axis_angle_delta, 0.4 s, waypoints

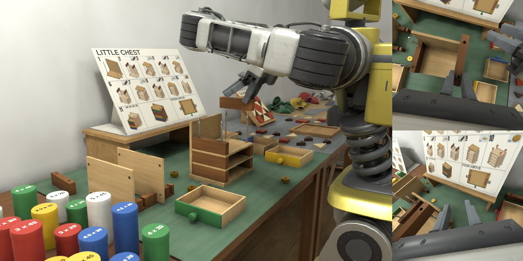R 474 -171 241, 62 53 -58, 65 -76 0, 34. L 347 -92 239, 47 0 -88, 0 -100 0, 17. Base. Camera -135 826 383, 58 -78 -23, -80 -60 0

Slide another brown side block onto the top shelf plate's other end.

right position: 0.0 0.0 0.0
left position: -0.2 0.0 -4.9; rotation: 0.44 -0.58 0.68 0.7; gripper: 0.0
